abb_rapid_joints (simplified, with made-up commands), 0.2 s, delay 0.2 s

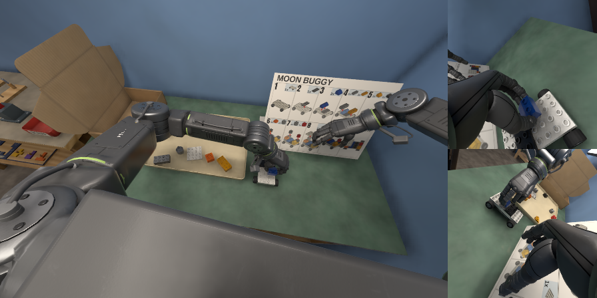R joints 92 62 -107 87 130 -67 -84, 489 -283 129, 0 0 -100, -11 99 0, 80, tips 13 -7 104, 18 85 106, 3 85 106, -11 86 102, -23 83 88. L joints 66 17 -91 106 62 -52 5, 374 -114 62, 1 1 -100, -8 100 1, 26, tips 13 -18 104, 19 -57 105, 5 -57 105, -8 -35 47, -18 -35 43. Torso joints 723. Camera 120 14 577, 50 12 -86, 23 -97 0
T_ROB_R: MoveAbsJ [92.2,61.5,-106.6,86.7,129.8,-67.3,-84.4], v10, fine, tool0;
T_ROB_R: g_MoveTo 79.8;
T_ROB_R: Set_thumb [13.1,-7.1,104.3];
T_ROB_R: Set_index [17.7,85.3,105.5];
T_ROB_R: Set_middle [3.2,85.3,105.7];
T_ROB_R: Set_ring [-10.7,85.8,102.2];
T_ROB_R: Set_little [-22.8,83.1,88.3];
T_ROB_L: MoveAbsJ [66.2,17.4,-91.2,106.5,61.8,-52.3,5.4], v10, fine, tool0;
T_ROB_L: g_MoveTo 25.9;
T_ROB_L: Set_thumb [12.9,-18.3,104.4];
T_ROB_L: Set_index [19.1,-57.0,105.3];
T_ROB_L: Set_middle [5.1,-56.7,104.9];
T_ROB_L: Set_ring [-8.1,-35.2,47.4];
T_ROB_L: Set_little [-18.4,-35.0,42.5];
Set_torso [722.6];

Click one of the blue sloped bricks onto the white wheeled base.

T_ROB_R: MoveAbsJ [92.2,61.6,-106.6,86.6,129.9,-67.4,-84.4], v10, fine, tool0;
T_ROB_R: g_MoveTo 80.0;
T_ROB_R: Set_thumb [13.1,-7.3,104.6];
T_ROB_R: Set_index [17.7,86.0,105.5];
T_ROB_R: Set_middle [3.2,85.5,105.7];
T_ROB_R: Set_ring [-10.7,86.0,102.2];
T_ROB_R: Set_little [-23.1,84.7,87.2];
T_ROB_L: MoveAbsJ [66.3,17.3,-91.6,106.5,61.7,-51.7,5.5], v10, fine, tool0;
T_ROB_L: g_MoveTo 10.9;
T_ROB_L: Set_thumb [15.5,-44.3,95.3];
T_ROB_L: Set_index [17.8,-43.1,101.1];
T_ROB_L: Set_middle [4.3,-44.3,100.0];
T_ROB_L: Set_ring [-8.2,-34.9,47.8];
T_ROB_L: Set_little [-17.9,-35.1,43.2];
